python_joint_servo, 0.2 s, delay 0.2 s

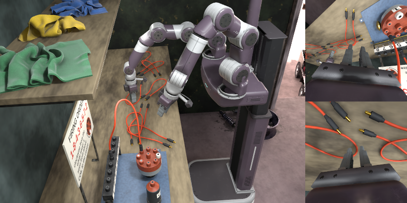R joints -1 74 -1 73 0 34 -19, 555 -183 863, 0 0 -100, -33 95 0, 23. L joints 22 -8 48 109 48 27 -104, 387 237 1076, 31 -25 -92, 64 77 1, 24. Torso joints 817. Base. Camera 420 1201 1831, 1 -81 -58, -100 3 -6
right.servo_j([-0.009, 1.300, -0.013, 1.267, 0.008, 0.587, -0.329])
right.gripper.move(0.023)
left.servo_j([0.380, -0.132, 0.831, 1.905, 0.843, 0.476, -1.823])
left.gripper.move(0.024)
torso.move(0.817)
base.move(0.000, 0.000, 0.000)

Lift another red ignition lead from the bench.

right.servo_j([-0.010, 1.369, -0.010, 1.205, 0.007, 0.578, -0.371])
